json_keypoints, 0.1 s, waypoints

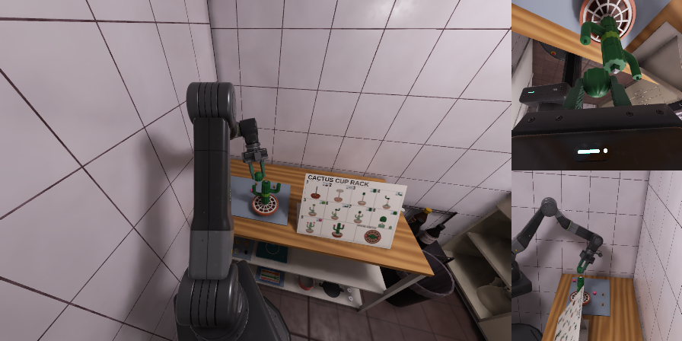R 434 -322 1004, -50 5 -86, -10 -100 0, 41. Camera -93 -40 1542, 68 -35 -65, -45 -89 0
{"arm": {"points": [493.9, -328.1, 1107.6, 436.7, -291.6, 1004.0, 430.8, -352.1, 1003.8]}}

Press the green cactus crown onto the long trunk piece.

{"arm": {"points": [480.5, -357.8, 1108.3, 423.6, -324.6, 1004.9, 417.3, -375.1, 1004.6]}}
